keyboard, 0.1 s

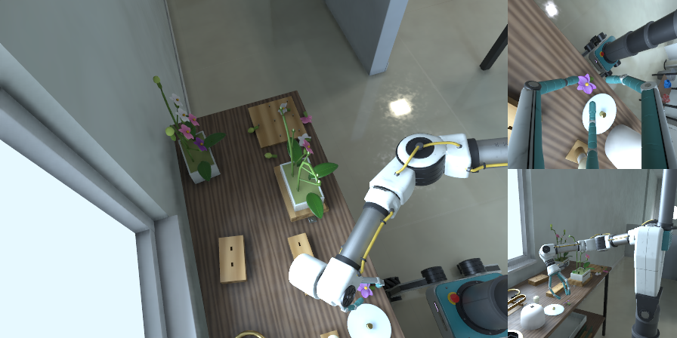R 210 1017 143, 57 82 2, 44 -28 -85, 62, tips 0 -37 200, 32 19 199, -32 19 199. Base. Camera 1079, -9 88 47, 99 10 0

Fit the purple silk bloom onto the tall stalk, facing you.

> d1 f6 w1
